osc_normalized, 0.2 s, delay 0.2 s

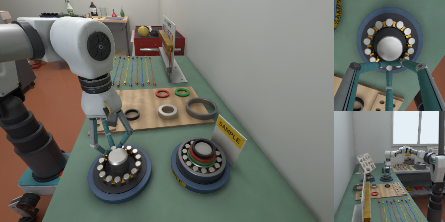R 528 -281 907, 0 0 -100, -100 -1 0, 10, tips 0 -7 200, 6 3 200, -18 10 201. Base. Camera 657 -576 1270, 5 80 -60, 100 -4 3

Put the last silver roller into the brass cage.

[0.000, 0.000, 0.000, 0.000, 0.000, 0.000, 1.00, 0.000, 0.000, 0.000, 0.000, 0.000, 0.000, 0.000, 0.000, 0.000, 0.000, 0.000, 0.000]
